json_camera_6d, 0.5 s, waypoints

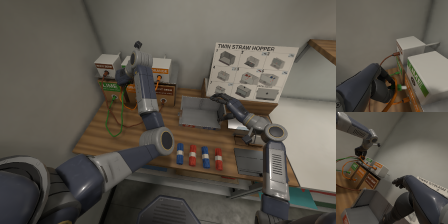R 233 -15 622, -50 0 86, -34 -92 -20, 96, tips 15 -12 123, 21 106 124, 4 106 125, -13 107 122, -28 104 102. L -210 -164 684, 1 20 98, 100 2 -1, 5, tips 11 -32 125, 16 -58 127, 7 -46 61, -10 -44 55, -23 -42 50. Base. Camera 676, 0 -63 -77
{"right": {"position": [0.233, -0.015, 0.622], "rotation": [-0.794, 0.398, -0.459, -0.343, -0.917, -0.203], "gripper": 0.096, "thumb": [0.015, -0.012, 0.123], "index": [0.021, 0.106, 0.124], "middle": [0.004, 0.106, 0.125], "ring": [-0.013, 0.107, 0.122], "little": [-0.028, 0.104, 0.102]}, "left": {"position": [-0.210, -0.164, 0.684], "rotation": [0.018, -0.979, 0.201, 1.000, 0.016, -0.014], "gripper": 0.005, "thumb": [0.011, -0.032, 0.125], "index": [0.016, -0.058, 0.127], "middle": [0.007, -0.046, 0.061], "ring": [-0.010, -0.044, 0.055], "little": [-0.023, -0.042, 0.050]}, "base": [0.000, 0.000, 0.000]}

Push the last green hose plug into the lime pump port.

{"right": {"position": [0.234, -0.015, 0.622], "rotation": [-0.794, 0.398, -0.459, -0.343, -0.917, -0.203], "gripper": 0.096, "thumb": [0.015, -0.012, 0.123], "index": [0.021, 0.106, 0.124], "middle": [0.004, 0.106, 0.125], "ring": [-0.013, 0.107, 0.122], "little": [-0.028, 0.104, 0.102]}, "left": {"position": [-0.209, -0.166, 0.687], "rotation": [0.019, -0.980, 0.201, 1.000, 0.016, -0.013], "gripper": 0.000, "thumb": [0.017, -0.056, 0.117], "index": [0.021, -0.033, 0.117], "middle": [0.007, -0.046, 0.062], "ring": [-0.010, -0.043, 0.055], "little": [-0.022, -0.042, 0.051]}, "base": [0.000, 0.000, 0.000]}
